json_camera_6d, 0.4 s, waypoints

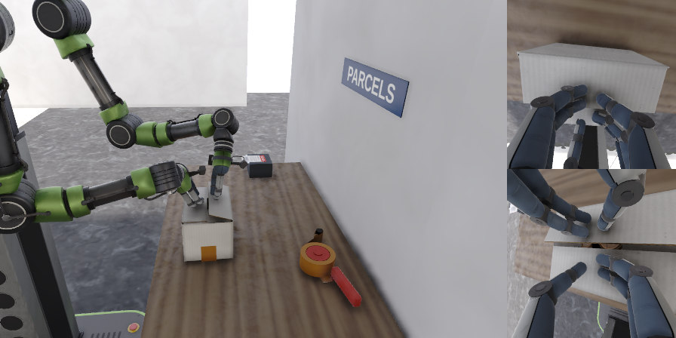R -186 90 1117, 31 54 78, 29 73 -62, 14, tips 0 -16 146, 12 15 147, -12 16 147. L -123 80 1125, -19 89 40, 13 43 -89, 13, tips 0 16 145, 12 -14 147, -12 -14 146. Base. Camera 744, 3 -90 -43
{"right": {"position": [-0.186, 0.090, 1.117], "rotation": [0.908, -0.413, -0.069, 0.286, 0.733, -0.618], "gripper": 0.014, "thumb": [0.000, -0.016, 0.146], "index": [0.012, 0.015, 0.147], "middle": [-0.012, 0.016, 0.147]}, "left": {"position": [-0.123, 0.080, 1.125], "rotation": [0.973, 0.118, 0.198, 0.129, 0.431, -0.893], "gripper": 0.013, "thumb": [0.000, 0.016, 0.145], "index": [0.012, -0.014, 0.147], "middle": [-0.012, -0.014, 0.146]}, "base": [0.000, 0.000, 0.000]}

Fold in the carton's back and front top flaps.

{"right": {"position": [-0.187, 0.094, 1.118], "rotation": [0.910, -0.410, -0.065, 0.285, 0.731, -0.620], "gripper": 0.019, "thumb": [0.000, -0.016, 0.146], "index": [0.012, 0.015, 0.147], "middle": [-0.012, 0.026, 0.150]}, "left": {"position": [-0.134, 0.097, 1.132], "rotation": [0.972, 0.123, 0.201, 0.131, 0.431, -0.893], "gripper": 0.014, "thumb": [0.000, 0.016, 0.146], "index": [0.012, -0.015, 0.147], "middle": [-0.012, -0.015, 0.147]}, "base": [0.000, 0.000, 0.000]}
